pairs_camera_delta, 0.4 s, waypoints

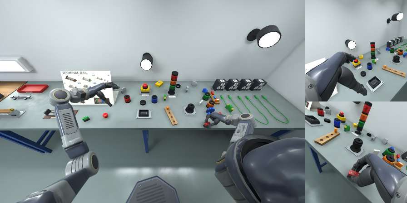R 418 163 771, -32 67 67, -31 -74 59, 13, tips 15 31 125, 24 57 126, 6 60 125, -10 40 66, -21 39 59. L -229 -34 600, 58 41 70, -23 91 -34, 96, tips 15 12 123, 21 -106 124, 4 -106 125, -13 -107 122, -28 -104 102. Base. Camera 1518, 0 -68 -73

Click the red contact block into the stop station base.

R: position x=+0 y=+0 z=+0 grip=-13 thumb thumb_x=+1 thumb_y=+17 thumb_z=-5 index index_x=-2 index_y=-9 index_z=-3 middle middle_x=+0 middle_y=-6 middle_z=-3 ring ring_x=+0 ring_y=+0 ring_z=-5 little little_x=+1 little_y=+1 little_z=-5 | L: position x=+0 y=+0 z=+0 rotation rx=+0.0 ry=+0.0 rz=+0.0
